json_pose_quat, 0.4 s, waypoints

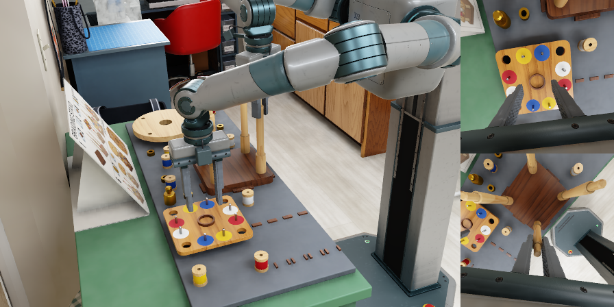R 497 93 224, 0 0 -100, -85 -52 0, 19. L 704 261 99, 0 0 -100, -100 0 0, 60. Base. Camera 917 1204 749, -25 -84 -48, -95 31 -5
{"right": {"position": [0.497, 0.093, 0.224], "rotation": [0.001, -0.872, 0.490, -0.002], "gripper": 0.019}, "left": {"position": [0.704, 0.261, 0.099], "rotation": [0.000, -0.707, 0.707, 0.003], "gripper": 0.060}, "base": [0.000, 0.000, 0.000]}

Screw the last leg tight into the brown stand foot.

{"right": {"position": [0.496, 0.093, 0.224], "rotation": [0.000, -0.855, 0.518, -0.001], "gripper": 0.000}}
